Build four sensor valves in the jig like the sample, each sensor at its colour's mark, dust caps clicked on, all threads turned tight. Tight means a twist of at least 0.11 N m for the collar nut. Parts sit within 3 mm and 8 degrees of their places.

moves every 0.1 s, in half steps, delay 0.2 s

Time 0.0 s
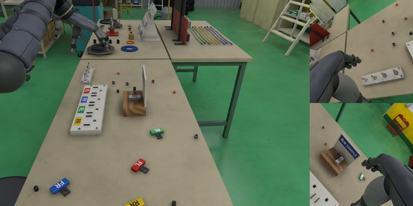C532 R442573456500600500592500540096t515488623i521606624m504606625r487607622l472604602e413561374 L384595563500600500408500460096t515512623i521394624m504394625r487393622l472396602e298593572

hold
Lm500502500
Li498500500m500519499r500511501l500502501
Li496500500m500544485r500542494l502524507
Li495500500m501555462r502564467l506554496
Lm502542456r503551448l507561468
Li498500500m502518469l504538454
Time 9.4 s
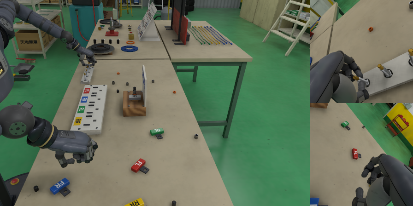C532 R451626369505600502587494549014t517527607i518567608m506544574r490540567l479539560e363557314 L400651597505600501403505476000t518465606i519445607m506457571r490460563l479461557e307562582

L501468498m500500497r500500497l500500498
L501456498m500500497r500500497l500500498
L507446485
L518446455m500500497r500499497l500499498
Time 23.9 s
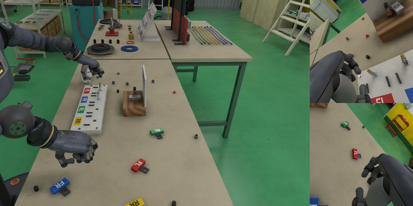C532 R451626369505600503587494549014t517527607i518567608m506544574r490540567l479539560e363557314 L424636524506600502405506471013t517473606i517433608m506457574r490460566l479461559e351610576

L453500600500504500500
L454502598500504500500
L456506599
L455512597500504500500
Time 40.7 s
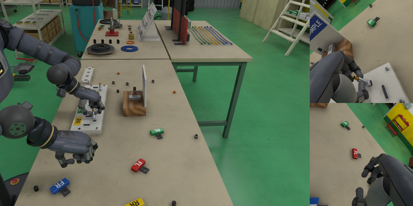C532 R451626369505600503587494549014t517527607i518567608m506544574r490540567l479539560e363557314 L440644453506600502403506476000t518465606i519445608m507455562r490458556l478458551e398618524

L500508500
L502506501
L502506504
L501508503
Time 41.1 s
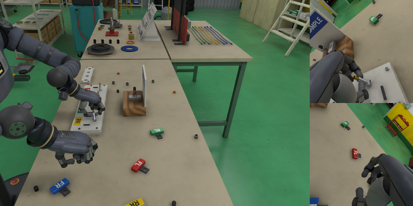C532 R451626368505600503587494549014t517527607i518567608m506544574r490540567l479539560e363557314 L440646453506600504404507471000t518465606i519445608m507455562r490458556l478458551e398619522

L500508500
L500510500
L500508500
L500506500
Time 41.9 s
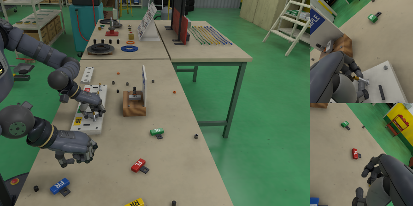C532 R451626369505600503587494549014t517527607i518567608m506544574r490540567l479539560e363557314 L440649453506600504404507472000t518465606i519446608m507455562r490458556l478458551e397620522

R525500513502510501500 Lt500500501i500501500
R542500523499520502500t499495500 Lt500502500i500499500
R556500532499530502500 L500500500t500503500i500497500
R562500536500540500500 L499492502497500501500t500504501i499496500
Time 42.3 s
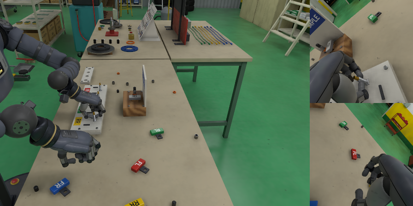C532 R453626370505600503589494546020t517522607i517571608m506544574r490540567l479539560e365559314 L440649453506600504404507472001t518466606i519445608m507455562r490458556l478458551e397620522

R564500537500548500500 L499482502t500507501i499490500m500501503r500501502l500501501
R562504536498552499500 L501464503497500501500t500506500i499490500m500501506r500503503l501503503
R561510535499552497500 L501446503t500503499m499500507r500501506l500502505e518474502
R556522532499550497500 L499428513498502499500m499500506r500501504e531442519
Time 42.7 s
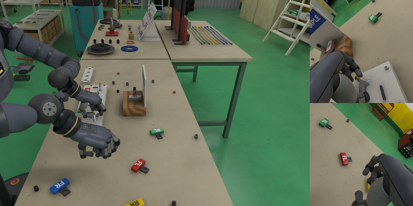C532 R467626378504600502599496515022t516521607i517573608m506544574r490540567l479539560e386576317 L440646454506600503404506471010t518472607i518438608m507455564r490459557l478459551e398619522

R551534529498550499500 L497418528500504500500m500500505r500500503l500500502e536412541
R543548526497552501500 L495426558500506500500m500501504r500500502l501500502e522400572
R536558525497550501500 L491444584500506500500r500500502e499402598
R529564522497544501500 L488464600499506502500m500500502r500500502e474412615
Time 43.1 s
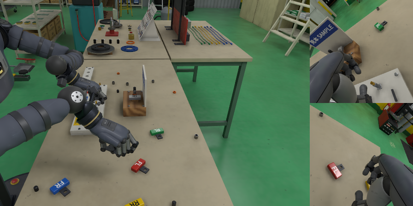C532 R479632384505600500597495478022t516521607i517573608m506544574r490540567l479539560e403591328 L440631458506600502404506473014t518474606i518433608m506456572r490460562l478461556e404603531

R523562516498536499500 L487480605501506503500m500500501r500500502l500500502e454444610
R515552509498526499500 L487490605501506503500r500500502e435474606
R509536505500516500500 L487496605500508500500l500500502e421490599
R503518502 L485498606500508500500e409488599
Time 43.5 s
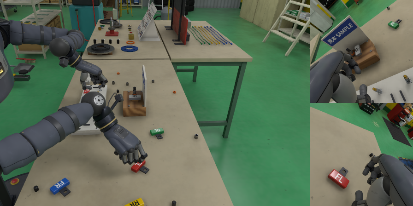C532 R485645388505600498586495449022t516521607i517573608m506544574r490540567l479539560e412601338 L438624479506600502403506478014t518474606i518433608m506456574r490460565l479461558e395590554

L482500606500508500500e400496587
L479498604500508500500e392500577
L475500602500508500500e384492570
L471500602500508500500
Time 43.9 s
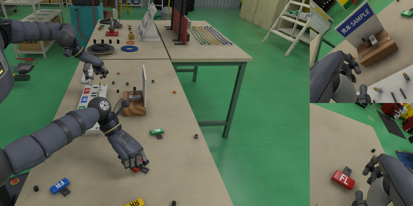C532 R486648388504600498584495445022t516521607i517573608m506544574r490540567l479539560e412602339 L435624499506600501402506483014t518474606i518433608m506456574r490460566l479461559e380589569

L466500601500508500500
L461500598500508500500
L457500598500508500500
L451500595500508500500
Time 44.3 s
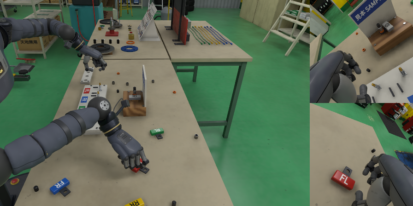C532 R486648388504600498584495446022t516521607i517573608m506544574r490540567l479539560e412602339 L429624520506600501401506489014t518474606i518433608m506456574r490460566l479461559e354586583

L446500591499506502500
L443500589499506502500
L443498589500508500500
L443500589500506500500
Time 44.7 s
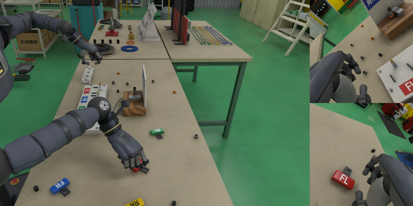C532 R486648388504600498584495446022t516521607i517573608m506544574r490540567l479539560e412602339 L419624541506600500400506495014t518474606i518433608m506456574r490460566l479461559e326578587

L444504588500506500500e407466471
L448510581
L455512569500504500500
L467512550
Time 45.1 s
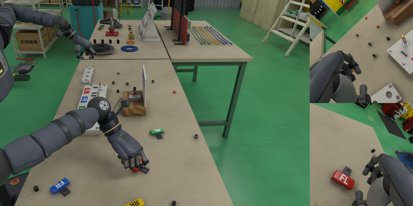C532 R486648388504600498584495446022t516521607i517573608m506544574r490540567l479539560e412602339 L407624560506600500400506499014t518474606i518433608m506456574r490460566l479461559e303569582

L480510532
L490506517
hold
hold
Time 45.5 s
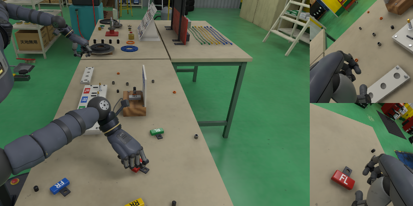C532 R486648388504600497584495446022t516521607i517573608m506544574r490540567l479539560e412602339 L399626572506600500400506501014t518474606i518433608m506456574r490460566l479461559e294565578

hold
R505514508498502499500
R509528512498504499500
R509534512498504499500
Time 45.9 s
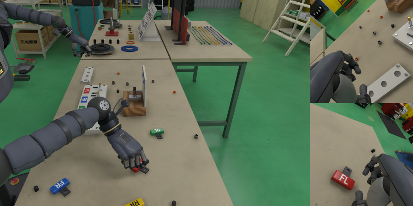C532 R486648388505600497584495445022t516521607i517573608m506544574r490540567l479539560e412602339 L399626572506600500400506501014t518474606i518433608m506456574r490460566l479461559e294565578

R506530506500504500500
R501526503
R500520500
R500512500
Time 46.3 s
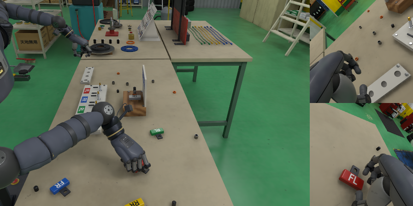C532 R488655390505600497582494443022t516521607i517573608m506544574r490540567l479539560e414605342 L399627572506600500400506501014t518474606i518433608m506456574r490460566l479461559e294565578

hold
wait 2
Rt501505500i501495500
hold
Ri501495500
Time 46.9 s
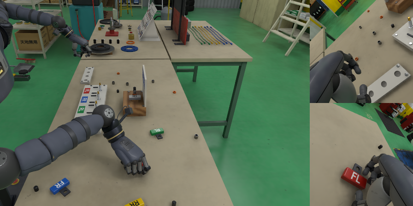C532 R488657390505600497582494443022t516521607i517573608m506544574r490540567l479539560e414606343 L399626572506600500400506501014t518474606i518433608m506456574r490460566l479461559e294565578

Rt500502500i500495500
Ri500495500
Rt500502500i500495500
Rt501503500i501495500
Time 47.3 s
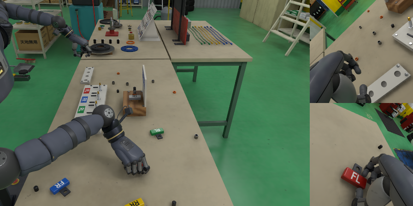C532 R488657390505600497582494443014t517526607i518567608m506544574r490540567l479539560e414606343 L399626572506600500400506501014t518474606i518433608m506456574r490460566l479461559e294565578

Ri500499500
Rt500502498i500497498m500500499r500500499l500500499
Rt500505497i501494496m500500497r500500497l501500497
Rt500508496i502491495
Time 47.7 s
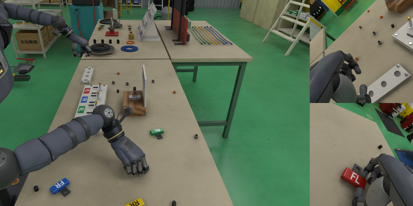C532 R488657390505600497582494443011t517527607i518563609m506543574r490540566l479539560e414606343 L399626572506600500400506501014t518474606i518433608m506456574r490460566l479461559e294565578

Rt500507497m500500497r500500497
R500496500t500508497i501490496m500500497r500500497l501500497
R500490500i501490496m500500497r500500497
R500482500m500500497r500500497
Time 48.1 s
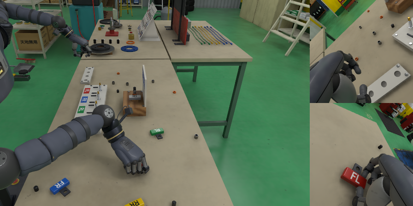C532 R488657390505600497582494443010t517528607i518563608m506544571r490540563l479539557e414606343 L399626572506600500400506501014t518474606i518433608m506456574r490460566l479461559e294565578

R499470502m500500497r500500497l500500498
R495456509500496500500
R490440520500494500500m500500497r500501497l500500498
R480434540500492500500
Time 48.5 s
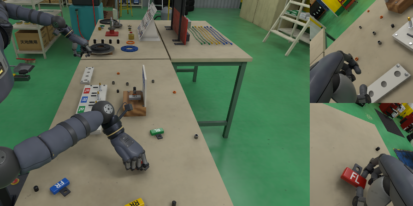C532 R488652391505600497582494443010t517528607i518563608m506544567r490539560l479539554e414605342 L399626572506600500400506501014t518474606i518433608m506456574r490460566l479461559e294565578

R470436561500490500500
R462448578500488500500m500501498r499501499l500501499e533480527
R456464588500486500500e540466531
R454476591499486502500e544460539 L500500500
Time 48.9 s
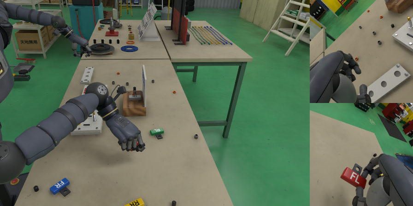C532 R483639401506600497586494449010t517528607i518563608m506544565r491540557l479539552e417602344 L399626572506600500400506501014t518474606i518433608m506456574r490460566l479461559e294565578

R454486594499484502500t500508496r500502499l500501499e546456547
R454492594500484500500e545458553
R453496596502484501500e543456559
R451500595501482503500e542452566
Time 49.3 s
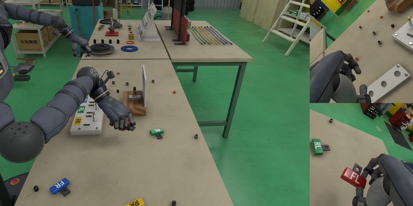C532 R473635420506600497591493459010t517528607i518563608m506545563r490542556l478541551e426594352 L399626572506600500400506501014t518474606i518433608m506456574r490460566l479461559e294565578

R453500593500482500500e539450571
R453500593500482500500e535452577
R454498594502482501500e528466581
R454498594501482503500e522476586
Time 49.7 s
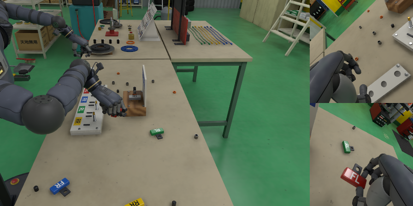C532 R463634440506600498595493471010t517528607i518563608m506545563r490543556l478541551e435584366 L399626572506600500400506501014t518474606i518433608m506456574r490460566l479461559e294565578

R453500593499482502500e517478590
R453500593500482500500e511488589
R453500596502482501500
R451500595502482501500e500486592
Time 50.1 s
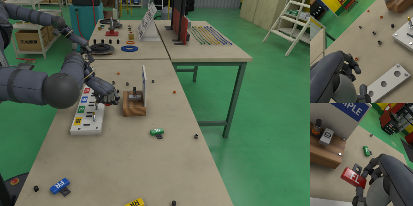C532 R453634461506600498598494484010t517528607i518563608m506545563r490543556l478541551e441578385 L399627572506600500400506501014t518474606i518433608m506456574r490460566l479461559e294565578

R453500593500484500500e496472594
R454498594501484498500e488484593
R451500595502484501500
R453504593502486501500
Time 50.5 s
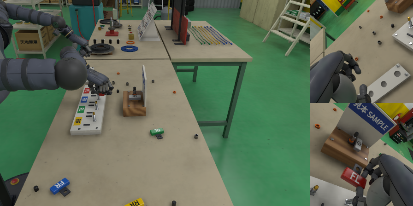C532 R443635481506600499600494496010t517528607i518563608m506545563r490543556l478541551e441574405 L399627572506600500400506501014t518474606i518433608m506456574r490460566l479461559e294565578

R453508593500488500500e473540582
R455510589500488500500e468558574
R458510580502490501500e467536569
R469508563501494498500e472516553
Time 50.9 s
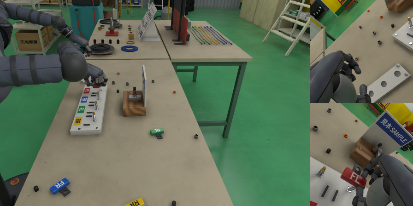C532 R432636504505600499600495507010t517529607i518563608m506545563r490543556l478541551e434581427 L399626572506600500400506501014t518474606i518433608m506456574r490460566l479461559e294565578

R478506543501496498500e479508539
R487504525
hold
hold
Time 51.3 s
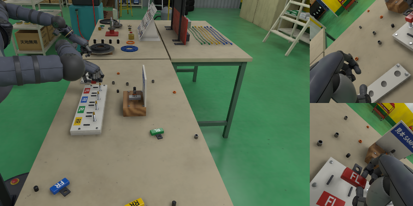C532 R427637514506600500599494510010t517529607i518563608m506545563r490543556l478541551e430583436 L399627572506600500400506501014t518474606i518433608m506456574r490460566l479461559e294565578

hold
hold
R498504499504496500500
R498508499508496502500
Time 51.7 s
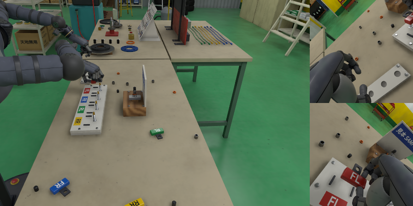C532 R426638514506600500599494510010t517529607i518563608m506545563r490543556l478541551e429583437 L399627572506600500400506501014t518474606i518433608m506456574r490460566l479461559e294565578

R499514497505498503500
R499518497
R500522500e497516501
R500522500e497526498
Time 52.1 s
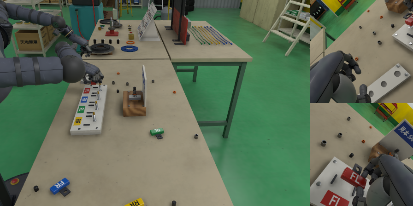C532 R426640514504600504599495512010t517529607i518563608m506545563r490543556l478541551e430584435 L399626572506600500400506501014t518474606i518433608m506456574r490460566l479461559e294565578

R500524500e495534497
R501526498e495532497
R500526500e495528497
R500524500e494526499
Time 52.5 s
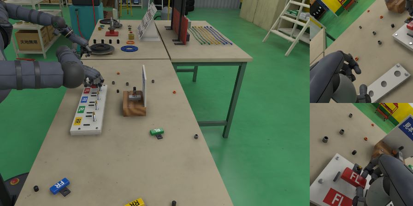C532 R426645514504600503599495512010t517529607i518563608m506545563r490543556l478541551e430589435 L399627572506600500400506501014t518474606i518433608m506456574r490460566l479461559e294565578

R498520499e493530496
R500516500e493528496
R500512500
R500508500
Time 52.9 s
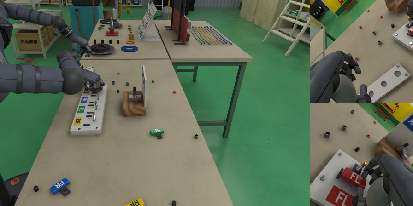C532 R426650514504600503599495512010t517529607i518563608m506545563r490543556l478541551e428596434 L399627572506600500400506501014t518474606i518433608m506456574r490460566l479461559e294565578

R500504500
hold
hold
Rt500504498i501495498
Rt500500501i500499500
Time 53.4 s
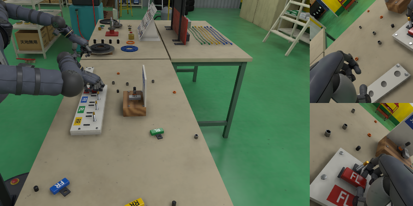C532 R426651514504600504599495512010t517529607i518563608m506545563r490543556l478541551e428598434 L399627572506600500400506501014t518474606i518433608m506456574r490460566l479461559e294565578

Rt500498500i500501500
R500500500t500497500i500503500
R500490500t500495501i500504500
R500476500t499495500i499506500m500499503r500499502l500499501
R500456500t499498499i499504499m500500506r500497503l500498505
R499444497t500500499m500500506r500498506
R499446497m500500506r500499504
